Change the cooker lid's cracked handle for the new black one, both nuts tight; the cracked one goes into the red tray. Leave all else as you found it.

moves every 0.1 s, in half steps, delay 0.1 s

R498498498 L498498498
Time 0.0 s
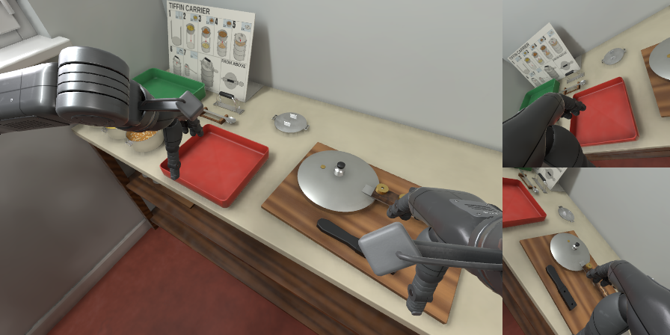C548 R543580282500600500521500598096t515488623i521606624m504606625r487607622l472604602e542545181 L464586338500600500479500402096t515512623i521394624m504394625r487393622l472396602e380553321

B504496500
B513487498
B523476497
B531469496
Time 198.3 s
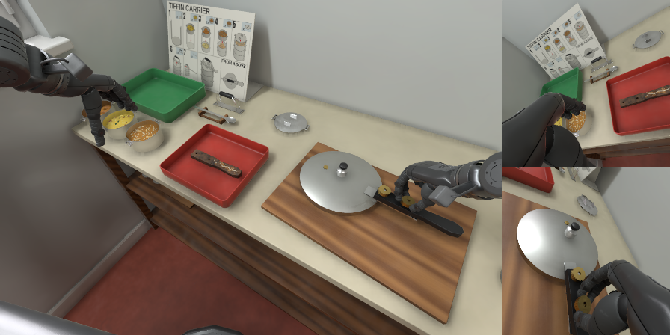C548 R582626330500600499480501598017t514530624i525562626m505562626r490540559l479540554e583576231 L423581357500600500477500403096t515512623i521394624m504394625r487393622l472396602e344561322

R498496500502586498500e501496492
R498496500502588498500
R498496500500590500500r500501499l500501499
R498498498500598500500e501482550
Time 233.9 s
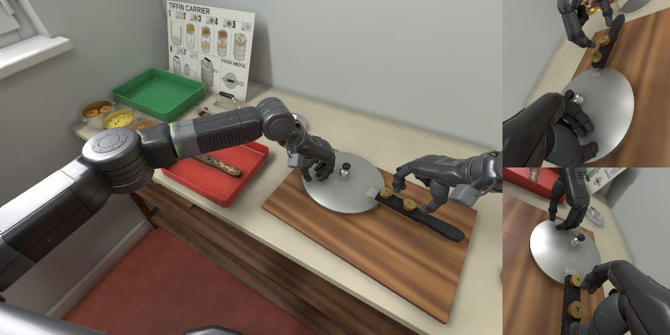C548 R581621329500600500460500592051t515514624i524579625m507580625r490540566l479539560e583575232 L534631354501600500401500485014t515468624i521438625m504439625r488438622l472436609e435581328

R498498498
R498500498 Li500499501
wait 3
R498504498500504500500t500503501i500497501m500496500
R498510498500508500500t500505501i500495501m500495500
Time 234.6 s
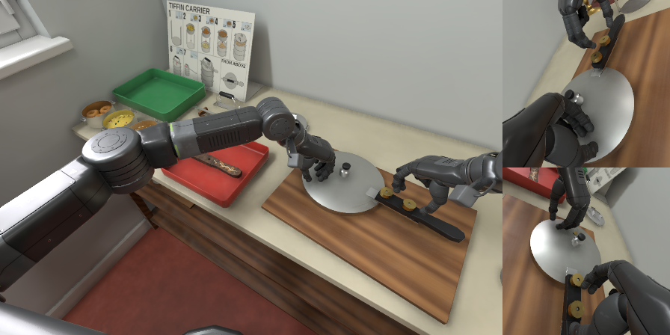C548 R581622329500600500460500592050t515514624i524579625m507580625r490540566l479539560e583575231 L534631354501600500401501485014t515468624i521439625m504439625r488438622l472436609e435581328

R498516496500510500500t500505500i500495500m500495500
R500516496500510500500t500505500i500494500m500495500
R500516496500510500500t500505500i500494500m500495500
R500512496500510500500t500504500i500494500m500495500
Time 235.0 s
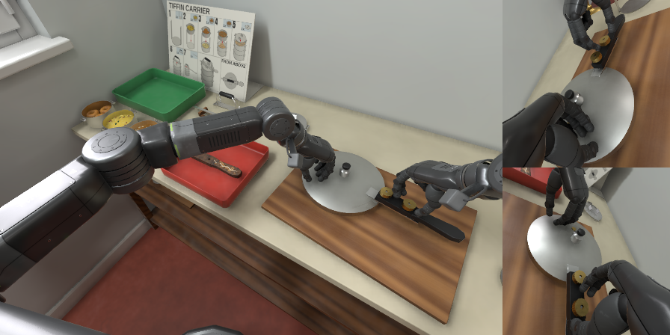C548 R582625328500600500466500594038t515520625i524572626m507573625r490540566l479539560e583575230 L534631354501600500401501485014t515468624i521439625m504439625r488438622l472436609e435581328

R498506498500510500500t500505500i500494500m500495500
R498500498500510498500t500505500i500494500m500495500
R498498500500510498500t500505500i500494500m500494500
R498496500502510500500t500505500i500494500m500494500
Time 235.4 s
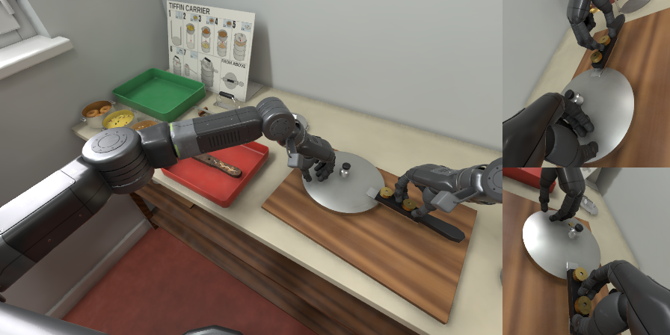C548 R582627328500600499473501596025t515525625i524565626m507567626r490540566l479539560e583576229 L534631354501600500401501485014t515468624i521439625m504439625r488438622l472436609e435581328

R498498498502510500500t500505500i500493500m500494500
R498498498500510500500t500501499i500498499m500499499
R498498498500510500500t500508498i499495498m499496498l500500499
R498498498500510500500t501516495i498492497m499492496r500500497l500500497
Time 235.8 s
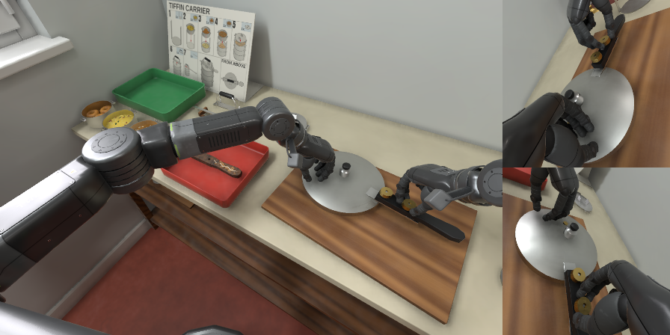C548 R582627329500600500480500598021t515527625i524562626m507564626r490540566l479539560e583576228 L534631354501600500401501485014t515468624i521439625m504439625r488438622l472436609e435581328

R500498498500510500500t502521493i498490496m499489495
R500496498500512500500r500500497l501500497
R498496498500520500500t503519494i498489496m500489496r500500497l501501497
R498496498500532500500
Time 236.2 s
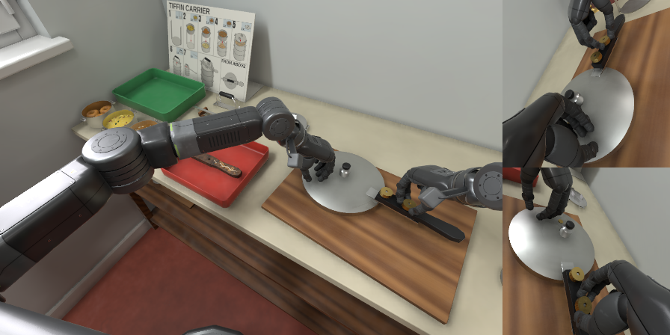C548 R582627328500600500488500599017t515530624i524561625m506564625r490540563l479539556e583576227 L534631354501600500401501485014t515468624i521439625m504439625r488438622l472436609e435581328

R498496498500538498500r500500497l500500498
R500496498500538498500r500500497l500500498
R500496498500526500500
hold
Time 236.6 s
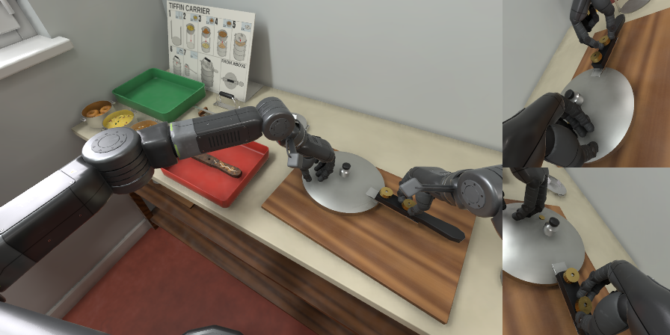C548 R581627328500600500512500599017t512530624i524560625m507564626r491540559l479540553e583577226 L534631354501600500401501485014t515468624i521439625m504439625r488438622l472436609e435581328

Rt507519494m499488495r499501498l500501498
hold
Li501498501
R500496498500508500500
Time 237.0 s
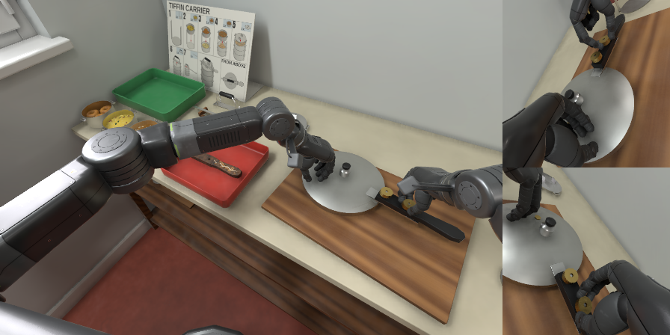C548 R581627328500600500514500599017t513530624i524560625m507564626r490541557l479541551e583577226 L534631354501600500401501485014t515468624i521439625m504439625r488438622l472436609e435581328

R500496498500522500500t508519494r500502499l500501499
R500496498500524498500 Li500498501
R500496498500516498500
R500496498500506500500
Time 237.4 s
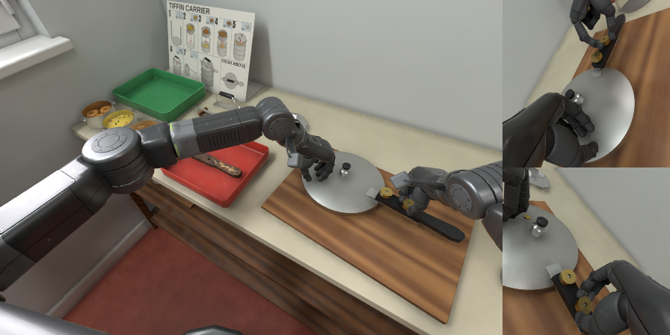C548 R581627328501600500526500597017t513530624i525560625m507564626r490542556l478542551e583577226 L534631354501600500401501485014t515468624i522439626m504439625r488438622l472436609e435581328

hold
Rt509519494r500501500
R500496498500504500500
R500496498500520500500 Li499497500
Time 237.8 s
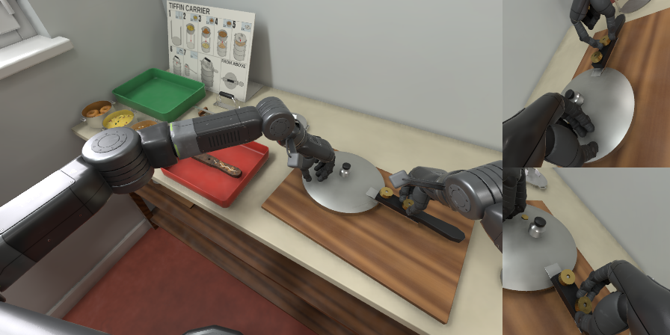C548 R582627328500600500527500596017t514530624i525560625m507564625r490543556l478542550e583577226 L534631354501600500401501485014t515468624i521439626m504439625r488438622l472436609e435581328

R498496498500534500500
R498496498500528500500
Li500497501
hold
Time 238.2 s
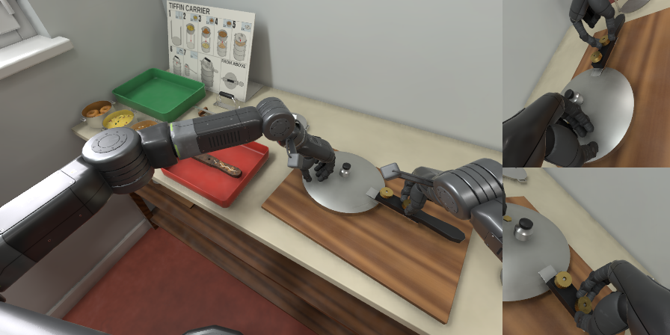C548 R582627328500600501543499590017t514530624i525560625m507564625r490543556l478542550e583577227 L534631354501600500401500485014t515468624i520439625m504439625r488438622l472436609e435581328

hold
R500496498498516500500t510519494m499488495
R500496498500528500500
R498496498500524498500 Li501497501
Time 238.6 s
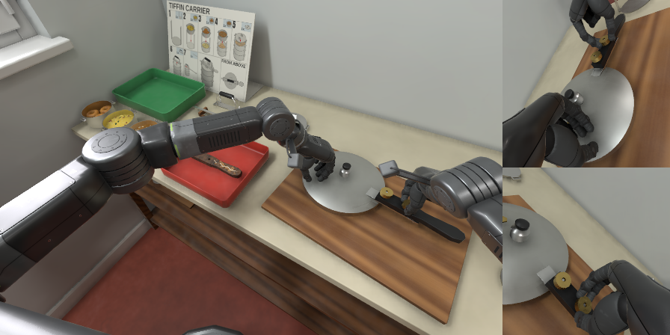C548 R582627328500600500548500588017t514530624i525560625m506564625r490543556l478542550e583576228 L534631354500600500401500485014t515468624i521439625m504439625r488438622l472436609e435581328

R500496498
Rt500517494m499488494
Rt495513496m500488495
hold
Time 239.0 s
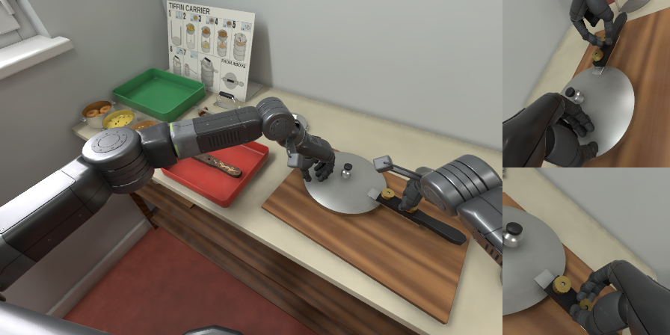C548 R582627328500600500555500584009t524535623i523556624m506562625r490543556l478542550e583576230 L534631354500600500401500485014t515468624i521438625m504439625r488438622l472436609e435581328

R500486498t497507498i499497499m500494498
R498472498t501500500i500501500m499500500 Li500498501
R498462498t501500500m499501500
R498462500t501499499i500502500m500502499
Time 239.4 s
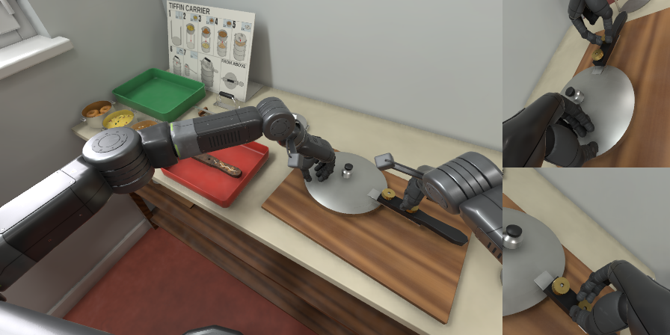C548 R582624328501600500555500584010t524534623i523556624m506562625r490543556l478542550e583576230 L534631354500600500401500485014t515468624i521438626m504439625r488438622l472436609e435581328

R496480500500494500500t497493500i501509501m500506500r500499502l500500502 Li499498500
R494490503500484500500t494486501i500516501m500511500r500500504l500499503
R491496507500466500500t493482501i500520501m500515500r500499504l501498506
R485498512500444500500t494486501r500497504l500499503
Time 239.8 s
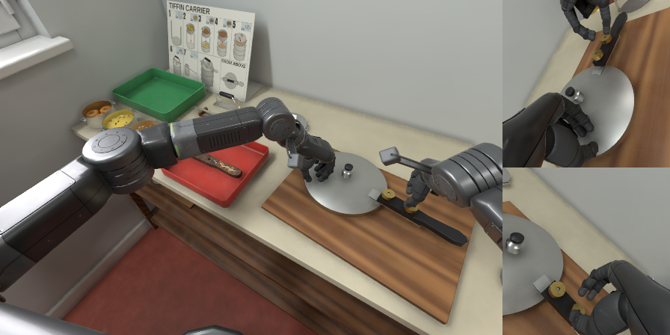C548 R581620329501600500549500587029t521525624i524568625m506570625r490543559l478541553e583575229 L534631354500600500401500485014t515468624i521438625m504439625r488438622l472436609e435581328

R481498514498426500500m501507500r500497504l501498503
R478498516500414500500r500499504l501499503
R476498519500408500500t499499500r500501504l501499503
R478498518500406500500t499500500r500500502e502488540
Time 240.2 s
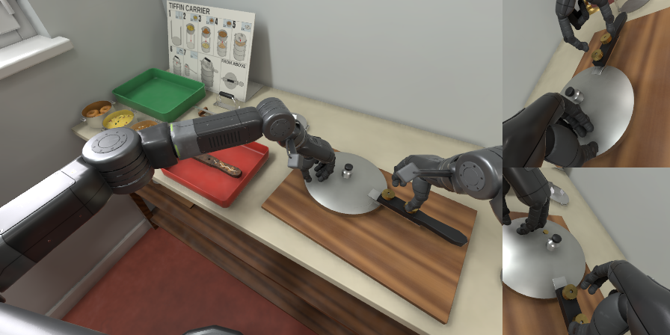C548 R578621332500600499498501600051t516514624i523579625m507580625r490540564l479539557e583576230 L534631354500600500401500485015t515468624i521438625m504439625r488438622l472436609e435581328

R478498518500410500500r500500502l500500501 Li501499501
R480496518502416502500l500500501
R481498514502430502500
R487498507500450500500
